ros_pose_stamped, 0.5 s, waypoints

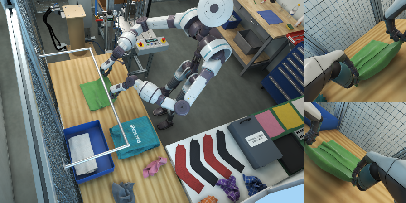R 743 -190 107, 3 0 -100, 99 13 3, 0, tips 22 50 151, 29 71 155, 6 66 153. L 738 51 107, 3 0 -100, -99 15 -3, 0, tips 21 -47 154, 29 -68 156, 5 -65 155. Base. Camera 1124 1035 1669, -36 -44 -82, -90 38 19
right_pose: {position: {x: 0.7426, y: -0.1900, z: 0.1074}, orientation: {x: 0.660, y: 0.751, z: 0.011, w: 0.009}}
right_gripper: {position: 0.0000}
right_thumb: {thumb_x: 0.0225, thumb_y: 0.0501, thumb_z: 0.1515}
right_index: {index_x: 0.0295, index_y: 0.0707, index_z: 0.1550}
right_middle: {middle_x: 0.0057, middle_y: 0.0664, middle_z: 0.1530}
left_pose: {position: {x: 0.7377, y: 0.0510, z: 0.1067}, orientation: {x: -0.651, y: 0.759, z: -0.011, w: 0.010}}
left_gripper: {position: 0.0000}
left_thumb: {thumb_x: 0.0209, thumb_y: -0.0474, thumb_z: 0.1535}
left_index: {index_x: 0.0294, index_y: -0.0679, index_z: 0.1557}
left_middle: {middle_x: 0.0052, middle_y: -0.0645, middle_z: 0.1547}
base: {forward: 0.0000, left: 0.0000, turn_left: 0.000}

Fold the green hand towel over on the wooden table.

right_thumb: {thumb_x: 0.0253, thumb_y: 0.0773, thumb_z: 0.1393}
right_index: {index_x: 0.0287, index_y: 0.0493, index_z: 0.1455}
right_middle: {middle_x: 0.0062, middle_y: 0.0591, middle_z: 0.1491}
left_pose: {position: {x: 0.7378, y: 0.0512, z: 0.1067}, orientation: {x: -0.651, y: 0.759, z: -0.011, w: 0.010}}
left_thumb: {thumb_x: 0.0253, thumb_y: -0.0823, thumb_z: 0.1382}
left_index: {index_x: 0.0287, index_y: -0.0430, index_z: 0.1446}
left_middle: {middle_x: 0.0067, middle_y: -0.0521, middle_z: 0.1483}
base: {forward: 0.0639, left: -0.0009, turn_left: 0.000}
